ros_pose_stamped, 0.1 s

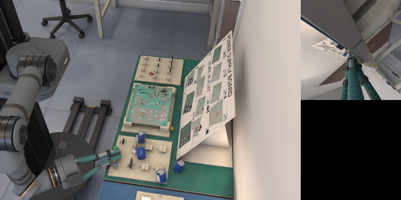R 446 -255 832, 81 58 -5, -4 -3 -100, 11. Base. Camera 655 -861 1775, -10 67 -73, 99 15 0
pose: {position: {x: 0.4458, y: -0.2554, z: 0.8319}, orientation: {x: -0.644, y: 0.332, z: -0.314, w: 0.614}}
gripper: {position: 0.0114}
base: {forward: 0.0000, left: 0.0000, turn_left: 0.000}

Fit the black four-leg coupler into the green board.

pose: {position: {x: 0.4458, y: -0.2554, z: 0.8359}, orientation: {x: -0.644, y: 0.332, z: -0.314, w: 0.614}}
gripper: {position: 0.0103}
